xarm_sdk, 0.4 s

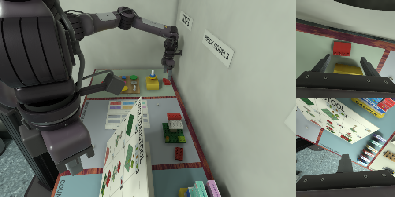R 515 -199 360, 0 -1 -100, 91 -42 0, 0. L 356 708 75, 1 -1 -100, 63 -78 1, 86. Base. Camera 699 -300 642, -34 73 -59, 89 45 4
right.set_servo_cartesian([515.2, -199.2, 360.4, 179.8, 0.3, 65.5])
right.set_gripper_position(0)
left.set_servo_cartesian([355.8, 708.5, 75.0, 179.5, 0.0, 39.0])
left.set_gripper_position(665)
base.move(0.0, 0.0, 0.0)

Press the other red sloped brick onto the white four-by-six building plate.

right.set_servo_cartesian([515.9, -199.5, 360.1, 179.9, 0.3, 65.5])
right.set_gripper_position(8)
left.set_servo_cartesian([349.7, 719.4, 51.9, 179.9, 0.1, 39.6])
base.move(-0.1, -0.1, 0.0)
